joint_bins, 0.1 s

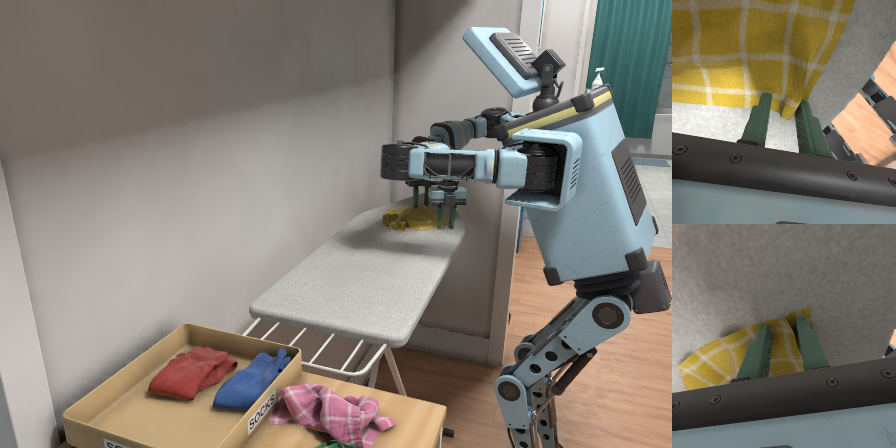R joints 118 28 -103 92 -88 78 -72, 525 -127 893, -1 0 -100, -71 -71 0, 28. L joints 115 21 -101 120 85 -80 44, 361 39 893, 1 -1 -100, -82 -57 0, 27. Torso joints 423. Base. Camera -265 1605 1466, 53 -79 -33, -83 -55 -1

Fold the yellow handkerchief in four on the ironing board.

128 127 128 126 129 129 128 49 128 129 128 128 128 128 127 47 128 128 128 128
